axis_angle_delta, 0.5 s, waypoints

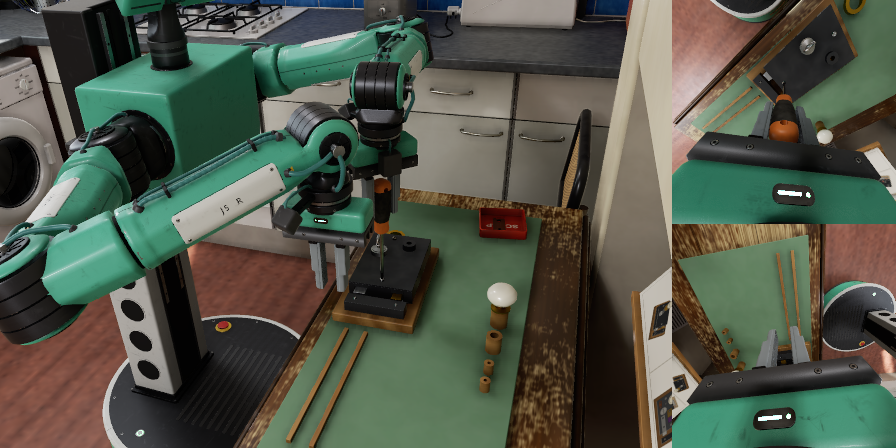R 518 -373 972, 1 0 -100, -100 -3 -1, 19. L 518 -141 959, 0 -1 -100, 74 67 0, 31. Base. Camera 786 -1013 1469, -32 80 -51, 94 35 -5

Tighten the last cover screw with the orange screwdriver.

right position: 0.0 0.0 0.1
left position: 0.0 0.0 0.5; rotation: 0.00 0.01 1.00 56.2; gripper: 0.0
base: 0.0 0.0 0.0
